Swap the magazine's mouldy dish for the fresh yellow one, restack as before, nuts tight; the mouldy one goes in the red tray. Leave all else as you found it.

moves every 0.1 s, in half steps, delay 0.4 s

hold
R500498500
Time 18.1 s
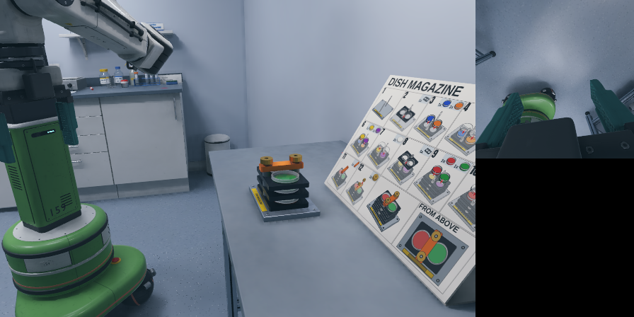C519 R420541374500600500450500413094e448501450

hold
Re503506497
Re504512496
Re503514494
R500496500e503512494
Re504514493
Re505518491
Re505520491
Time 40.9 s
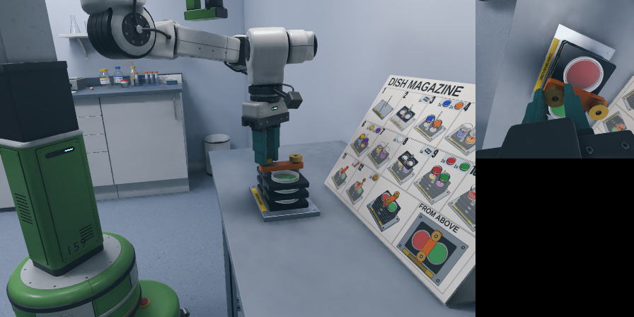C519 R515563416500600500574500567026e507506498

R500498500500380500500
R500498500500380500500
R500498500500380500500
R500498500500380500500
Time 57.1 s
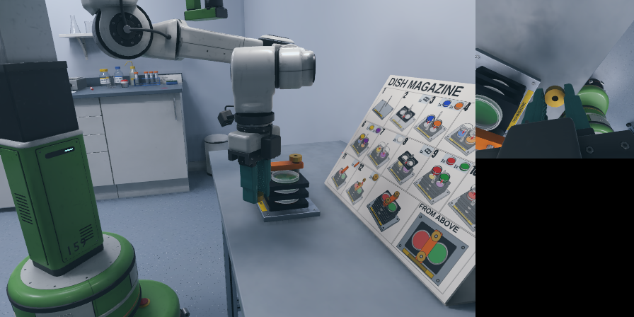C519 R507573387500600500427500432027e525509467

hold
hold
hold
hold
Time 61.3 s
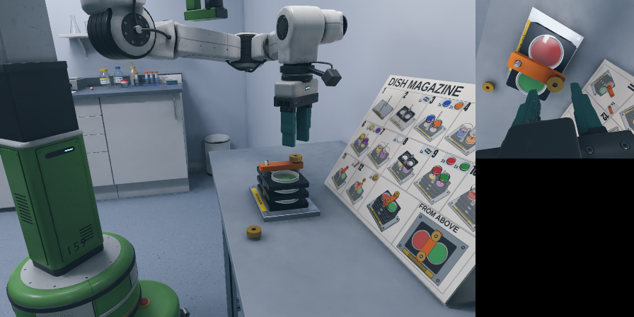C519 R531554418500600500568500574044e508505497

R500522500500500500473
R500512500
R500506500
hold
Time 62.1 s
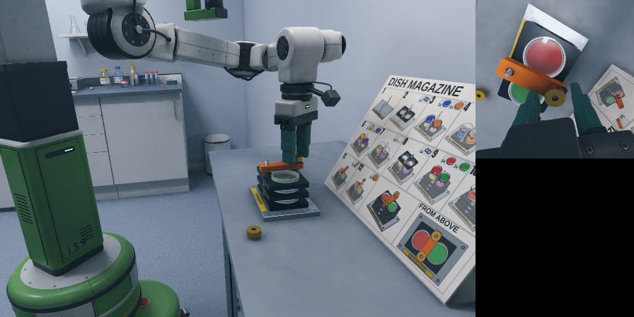C519 R531563418500600500568500574044e507511497

hold
R500498500500450500500
R500498500500402500500
R499498499500382500500e496520499
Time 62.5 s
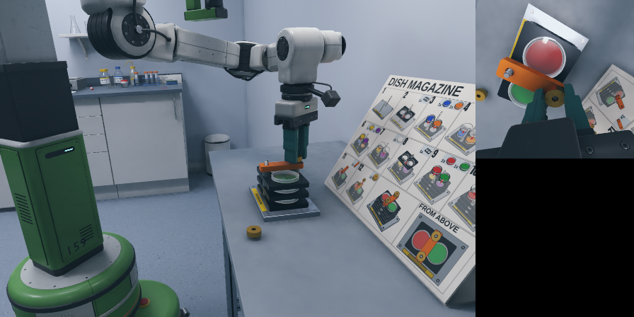C519 R531563418500600500568500574027e507511497

R499498499500380500500
R499498499500382500500
R499498499500382500500
R499498499500380500500
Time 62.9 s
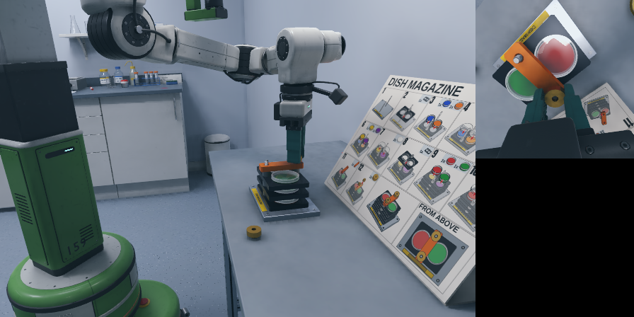C519 R531563418500600500527500596027e506513497

R499498499500380500500e497526492
R499498499500382500500
R499498499500382500500
R499498499500386500500
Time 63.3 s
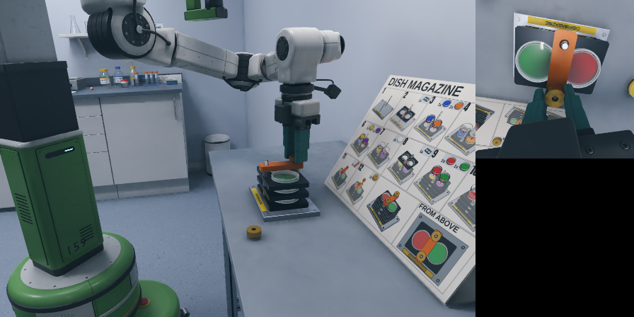C519 R531563418500600500442500582027e505519496

R499498499500390500500e501502496
R499498499500390500500e503494500
R500498500500390500500e503494500
R500498500500392500500e501498499
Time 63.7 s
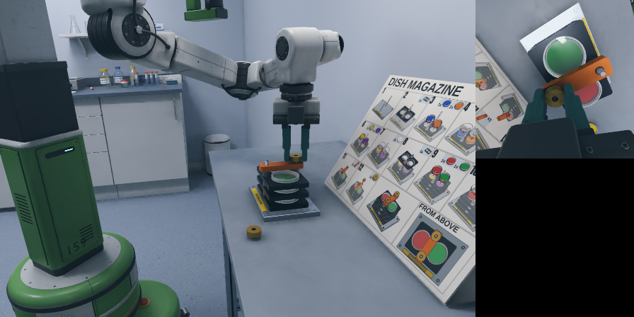C519 R531563418500600500400500507027e504525494

R501498499500392500500e500504497
R501498499500392500500e501494501
R500498500500392500500e501496501
R500498500500392500500e501498501
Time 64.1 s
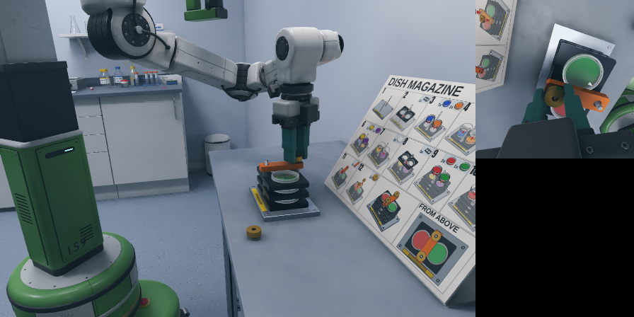C519 R531563418500600500426500432027e504526493

R500498500500392500500e501496501
R500498500500392500500
R500498500500392500500e499502501
R500498500500390500500e501494501
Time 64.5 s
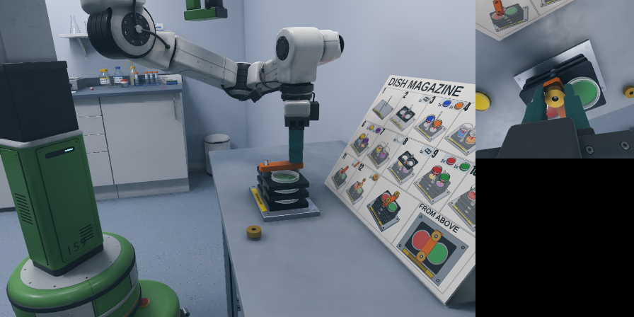C519 R531563418500600500498500400027e504526493

R500498500500388500500
R500498500500386500514e494528489
R500498500500420500508
R500498500500468500500
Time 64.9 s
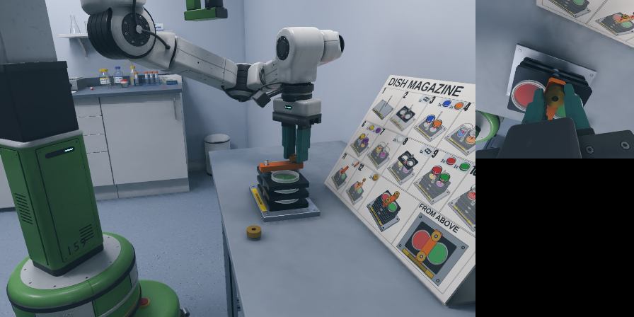C519 R531563418500600500571500429027e504527493

hold
hold
hold
R500500500500504500500
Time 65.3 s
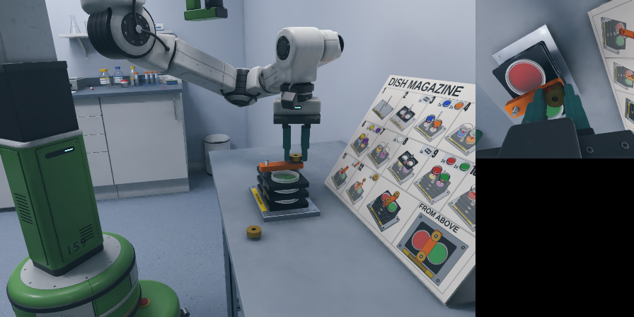C519 R531563418500600500599500488027e503530491

R500500500500540500500e512440522
R500500500500586500500e523382537
R499498501500612500500e518398528
R499500501500620500500
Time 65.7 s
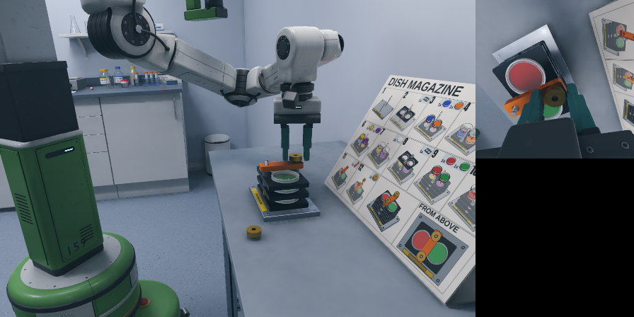C519 R531563418500600500599500488035e503531491

R499500499499620501500e503470508
R500498500499618501500
R500498500500620500500
R500500500500620500500e503478503
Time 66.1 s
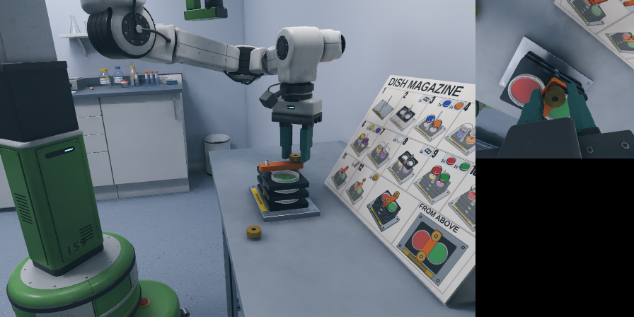C519 R531563418500600500573500431035e506514496

R500500500500618500500
R500498500500614500500
R499500499500614500500
R500500500500614500500e500502500
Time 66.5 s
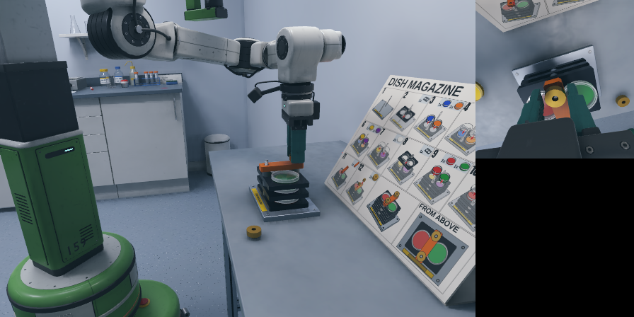C519 R531563418500600500492500400035e507509497

R500498500500614500500
R500498500500616500500
R500500500500618500500e499504501
R500500500500616500500
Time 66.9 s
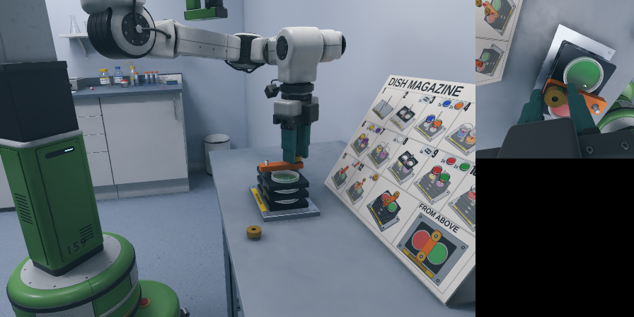C519 R531563418500600500419500441035e508505497

R500500500500614500500e499506501
R500498500500614500500
R500500500500614500500
R500498500500612500500e499504501
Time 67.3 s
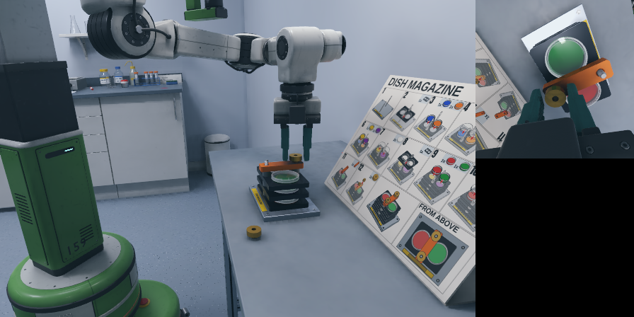C519 R531563418500600500403500523035e508505497

R497500500500612500500
R499500499500614500500e499504501
R500498500500614500500
R500498500500614500500e500500500
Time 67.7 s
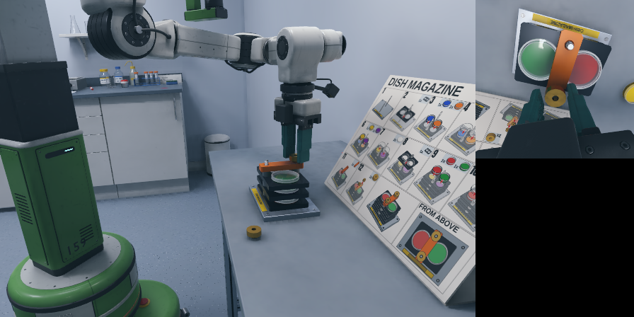C519 R531563418500600500453500588035e508505497

R500500500500602500482
R500500500500562500500
hold
hold
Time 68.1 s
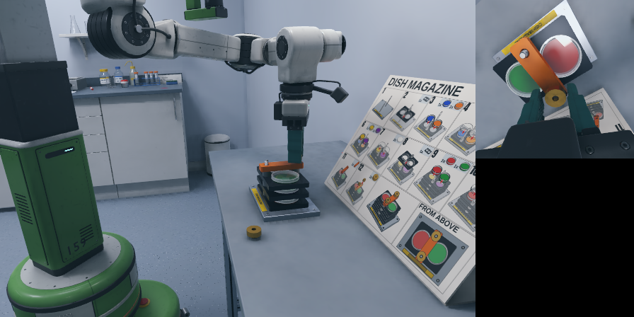C519 R531563418500600500535500594035e508506497

hold
hold
R500500500499490501500
R500500500499446501500
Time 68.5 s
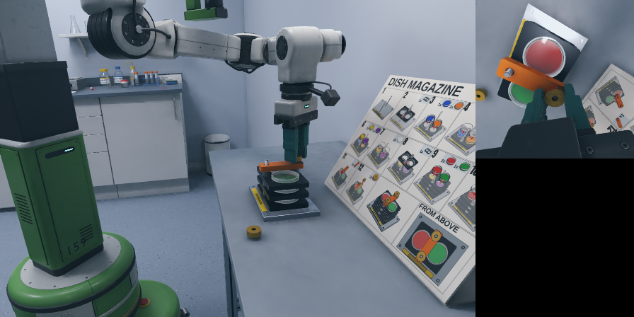C519 R531563418500600500568500574027e508505497

R500500500500404500500
R500500500500386500500
R500500500500382500500
R500500500500382500500
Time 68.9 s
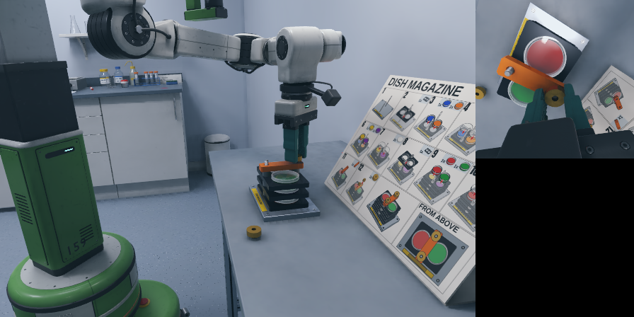C519 R531563418500600500562500579027e508505497

R499500499500382500500
R499500499500382500500e497524494
R499500499500384500500
R500500500500384500500
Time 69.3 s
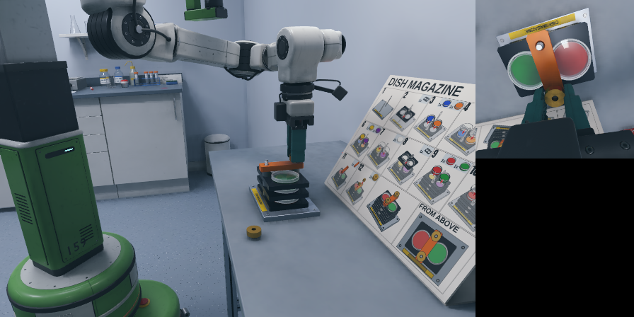C519 R531563418500600500482500598027e507511497

R500500500500382500500e495524493
R500500500500382500500
R499500499500382500500
R499500499500384500500e497524492
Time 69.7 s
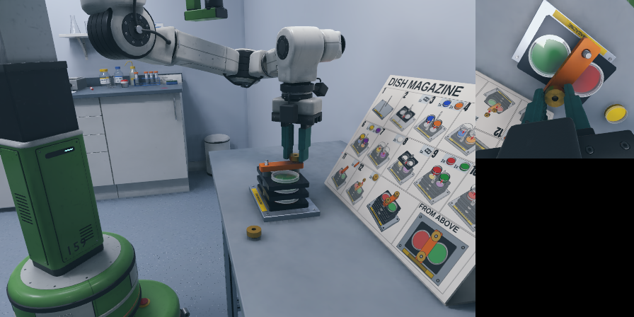C519 R531563418500600500413500549027e506516496

R500500500500388500500e501494501
R500500500500388500500
R500500500500388500500e500502497
R500500500500388500500e501494501
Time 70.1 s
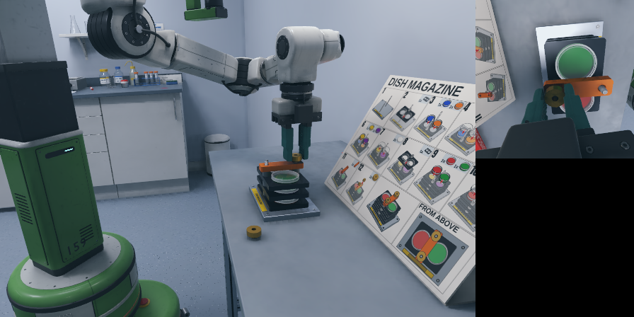C519 R531563418500600500407500464027e505522494

R500500500500388500500
R500500500500388500500e501498499
R500500500500388500500e503492500
R500500500500388500500e500504497
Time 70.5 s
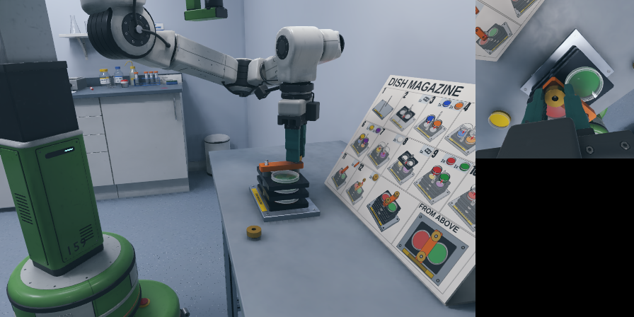C519 R531563418500600500463500407027e505523494

R500500500500388500500e503494497
R500500500500386500500e501496499
R500500500500384500514
R500500500500408500508e497518494
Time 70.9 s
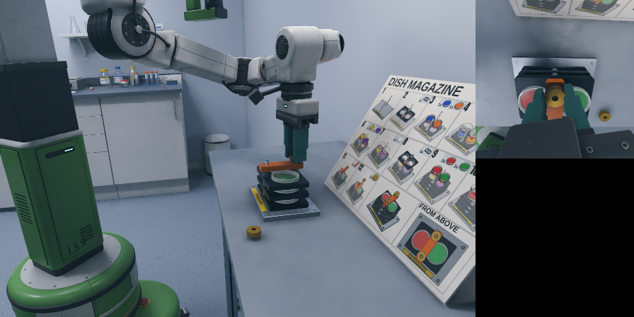C519 R531563418500600500545500410027e505522494

R500500500500448500500e501498499
R500500500500478500500
hold
hold
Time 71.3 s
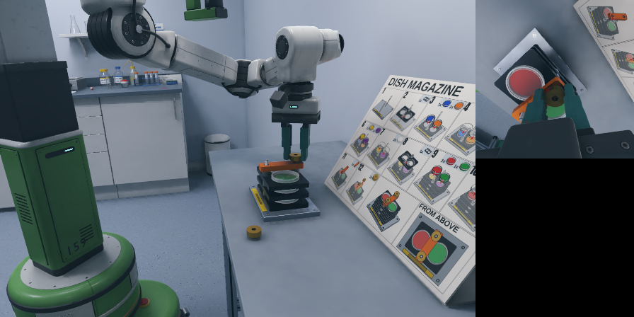C519 R531563418500600500596500473027e504524494

R500498500500500500500
hold
hold
R500500500500508500500e503484506
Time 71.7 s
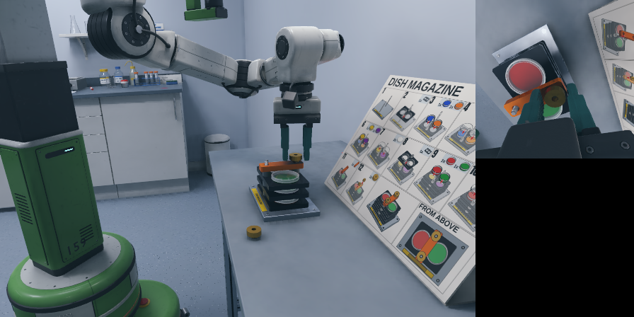C519 R531563418500600500599500489035e504524494

R499500499500550500500e514428518
R499498501500594500500e515412519
R499498501500614500500
R500500500499618501500e503470506
R500500500500620500500
R499498501500620500500
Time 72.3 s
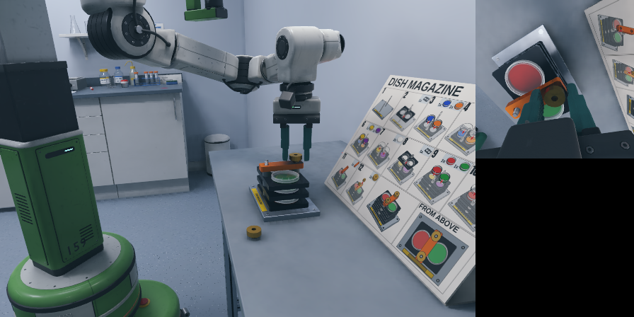C519 R531563418500600500596500474035e506518495

R499500501500620500500e503478500
R500500500500618500500
R500500500500616500500e501496499
R500498500500614500500
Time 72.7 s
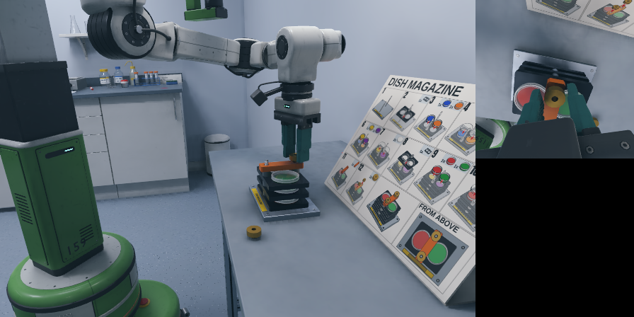C519 R531563418500600500542500409035e507508497

R500498500500614500500e500508497
R500498500500614500500
R499500499500614500500
R500500500500614500500e501498499
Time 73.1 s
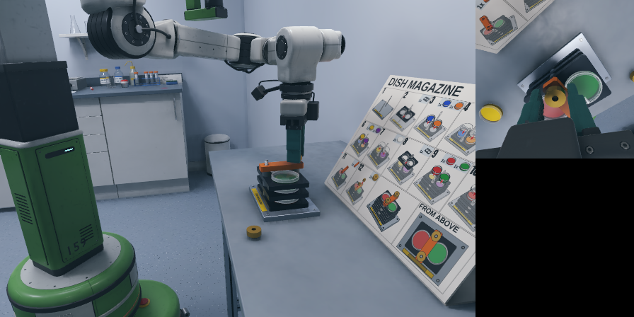C519 R531563418500600500457500410035e507506498

R500500500500614500500
R500500500500614500500e500504500
R499498499500614500500
R500498500500612500500e500502500
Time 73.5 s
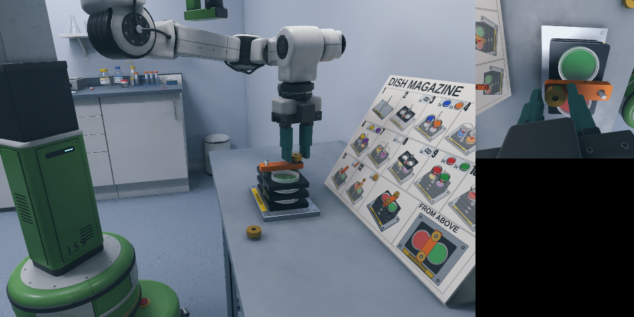C519 R531563418500600500404500473035e507506498

R500500500499612499500
R500500500499614499500
R499500501500614500500e499502501
R499500501500614500500
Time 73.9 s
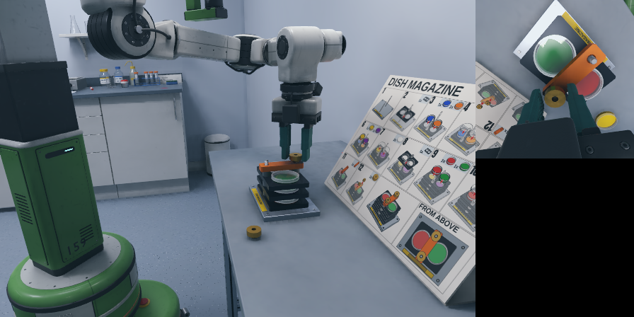C519 R531563418499600500416500555035e508506497

R500500500500614500500e500504500
R500498500500616500500
R499498499500600500482
R500498500500556500500
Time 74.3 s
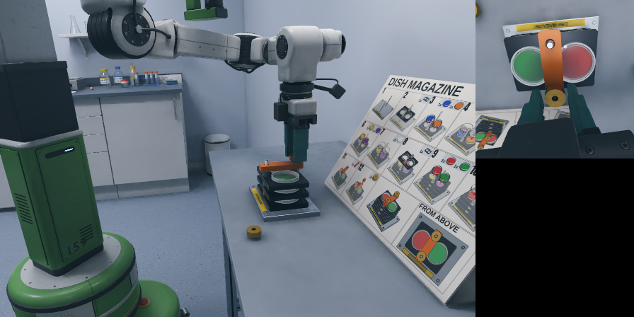C519 R531563418500600500485500599035e507506497

hold
hold
hold
hold
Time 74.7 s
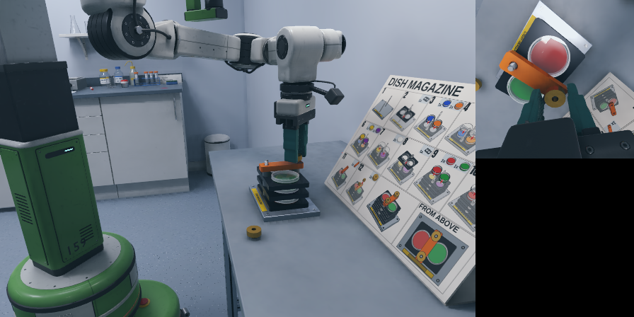C519 R531562418500600500562500578035e508505497

R500500500500482500500
R500500500500436500500
R500500500500396500500
R500500500500382500500e497518497
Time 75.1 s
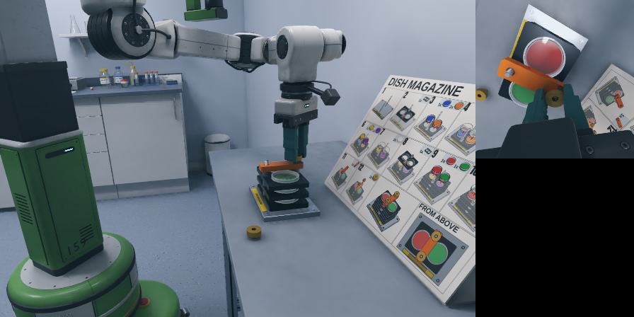C519 R531562418500600500568500574025e508505497

R500500500500382500500
R500500500500382500500
R500500500500380500500
R500500500500380500500e497520497
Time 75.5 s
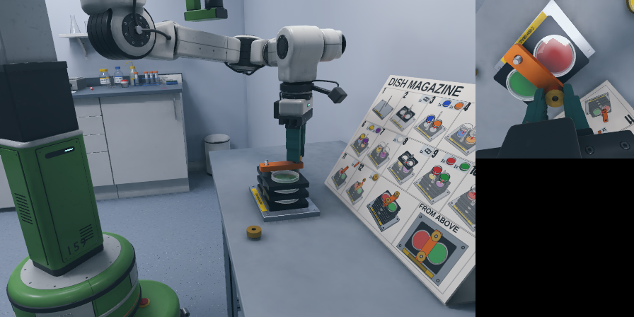C519 R531562418500600500531500595025e507507497

R500500500500380500500
R500500500500380500500
R500500500500382500500
R500500500501382501500e497522494
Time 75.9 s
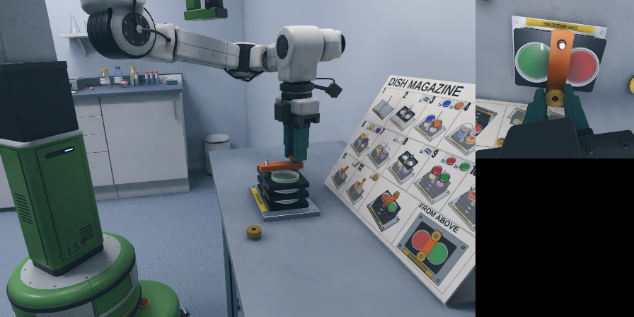C519 R531562418500600500446500584025e506512497

R500500500501380501500
R499500501500380500500
R499500501500382500500
R499500501501386501500e495528490
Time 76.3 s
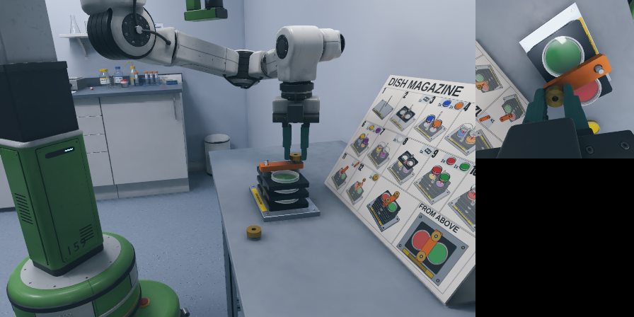C519 R531562418500600500401500511025e506518496

R500500500500390500500e500504497
R499500499500392500500e501496501
R499500501500392500500
R499500501500392500500e500500500
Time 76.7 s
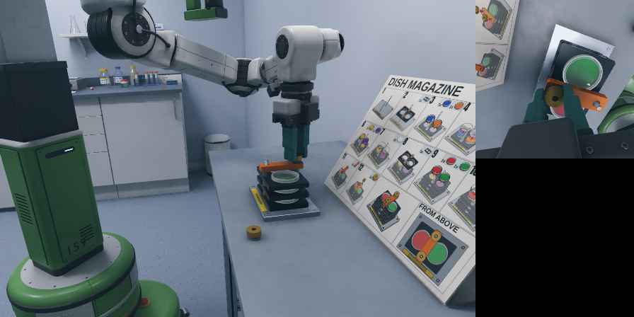C519 R531562418500600500429500430025e504524494

R499500501500392500500e501494501
R499500499500392500500e500500500
R499500499500392500500e501496501
R499500499499390501500
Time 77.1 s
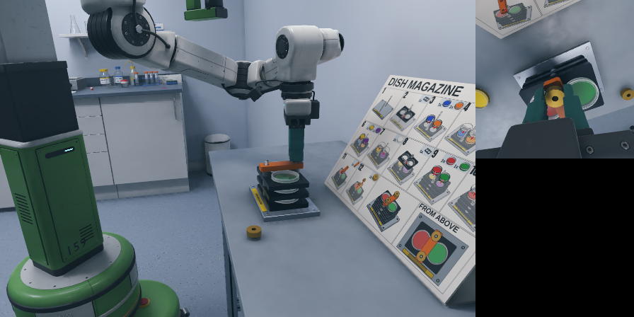C519 R531562418501600500502500400025e504526493

R500500500499384501500e494524492
R500500500500408500515
R499500499500454500510
hold
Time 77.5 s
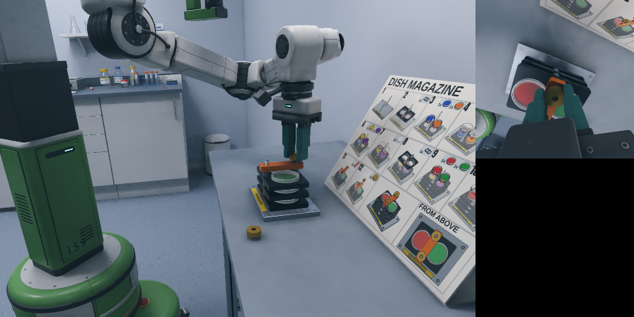C519 R531562418500600500574500432025e504525493

hold
hold
hold
R500500500500526500500e509458517
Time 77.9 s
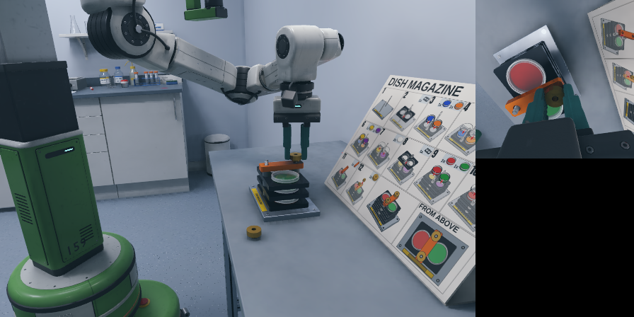C519 R531562418500600500599500488025e504529492

R500500500500574500500e520392535
R500498503500606500500e517390532
R500498503499616501500
R500500500499618501500e504468504
